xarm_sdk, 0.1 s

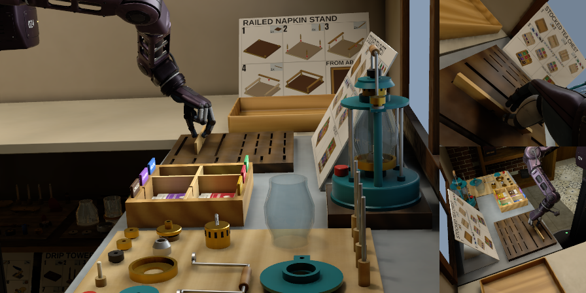R 475 48 877, 0 -8 -100, 98 -21 2, 11, tips 13 27 105, 20 51 105, 6 51 106, -9 35 49, -18 34 45. Base. Camera 504 -1656 1263, 1 97 -24, 100 -2 -6
arm.set_servo_cartesian([474.6, 48.5, 877.1, 179.0, 4.3, 77.9])
arm.set_gripper_position(120)
arm.move_thumb(12.7, 26.8, 105.1)
arm.move_index(20.2, 50.7, 105.5)
arm.move_middle(5.7, 50.8, 105.6)
arm.move_ring(-8.5, 34.7, 49.3)
arm.move_little(-18.4, 34.3, 45.0)
base.move(0.0, 0.0, 0.0)

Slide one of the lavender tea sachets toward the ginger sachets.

arm.set_servo_cartesian([473.8, 45.4, 891.7, 179.0, 4.3, 77.9])
arm.set_gripper_position(90)
arm.move_thumb(12.7, 28.6, 105.1)
arm.move_index(19.8, 49.8, 105.5)
arm.move_middle(5.7, 49.2, 105.6)
arm.move_ring(-8.7, 33.7, 52.7)
arm.move_little(-17.4, 33.3, 49.0)
